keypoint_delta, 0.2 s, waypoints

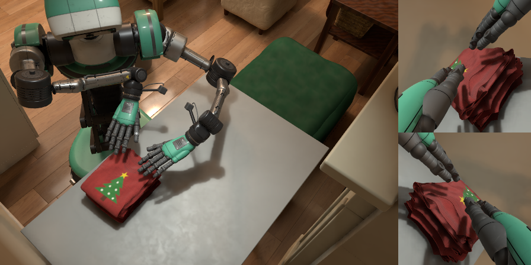R -188 1082 706, -6 97 -24, -22 -25 -94, 30, tips 56 104 74, 27 144 97, 4 154 102, -18 145 97, -40 123 85. L -54 1082 605, -22 97 -12, 86 25 45, 30, tips 56 -104 74, 27 -144 96, 4 -153 102, -18 -145 98, -40 -122 85. Base. Camera 1952, 4 83 56, 100 -5 0

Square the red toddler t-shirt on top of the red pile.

R511499516499500501501504509t500500501i500500500m500500500r500500501l500501500 L512500516499500499506503503m500500500r500500500l500500501 B500500500
